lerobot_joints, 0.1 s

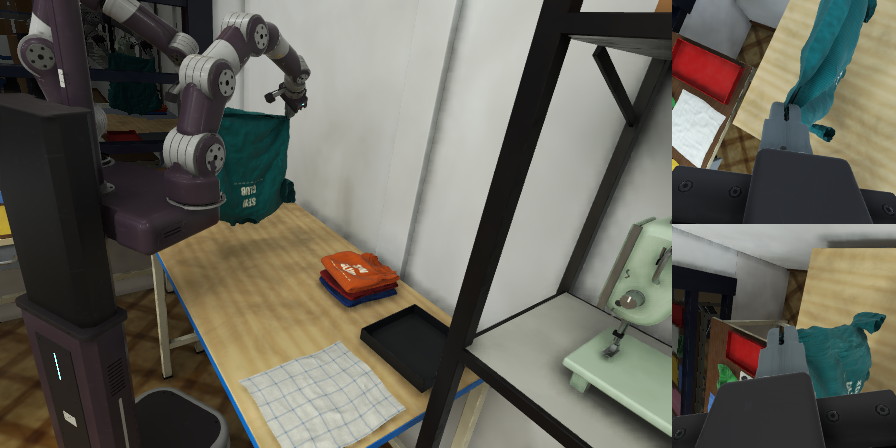R joints -2 17 24 72 46 35 -14, 631 -82 481, 58 42 -69, -7 -83 -56, 3. L joints -47 -17 22 117 -48 50 57, 367 47 487, 60 19 -78, -20 -90 -38, 3. Torso joints 843. Base. Camera -585 -813 711, 84 35 -41, 43 -90 11
{"right_j1.pos": -1.7, "right_j2.pos": 17.4, "right_j3.pos": 23.7, "right_j4.pos": 72.4, "right_j5.pos": 45.7, "right_j6.pos": 34.6, "right_j7.pos": -14.5, "right_grip.pos": 3, "left_j1.pos": -46.9, "left_j2.pos": -16.8, "left_j3.pos": 21.7, "left_j4.pos": 116.8, "left_j5.pos": -47.8, "left_j6.pos": 50.2, "left_j7.pos": 56.9, "left_grip.pos": 3, "t1.pos": 842.6, "forward.pos": 0.0, "left.pos": 0.0, "turn_left.pos": 0.0}

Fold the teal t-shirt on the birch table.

{"right_j1.pos": -3.2, "right_j2.pos": 18.8, "right_j3.pos": 23.3, "right_j4.pos": 70.9, "right_j5.pos": 45.3, "right_j6.pos": 33.9, "right_j7.pos": -13.4, "right_grip.pos": 1, "left_j1.pos": -43.8, "left_j2.pos": -17.9, "left_j3.pos": 21.6, "left_j4.pos": 117.9, "left_j5.pos": -48.0, "left_j6.pos": 48.4, "left_j7.pos": 54.5, "left_grip.pos": 1, "t1.pos": 841.9, "forward.pos": 0.0, "left.pos": 0.2, "turn_left.pos": 0.0}
